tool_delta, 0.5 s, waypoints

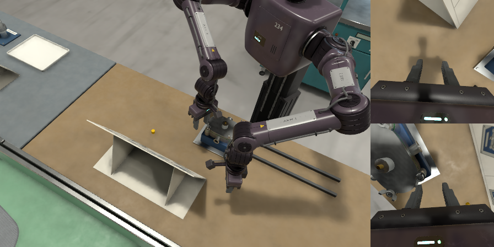R 117 965 764, 0 100 -1, -80 0 -60, 42. L 215 997 510, 0 100 1, 4 -1 100, 40. Base. Camera 1088, 4 78 62, 100 -5 0

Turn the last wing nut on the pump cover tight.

R535484504501499488501 L498499500500500500500 B500500500
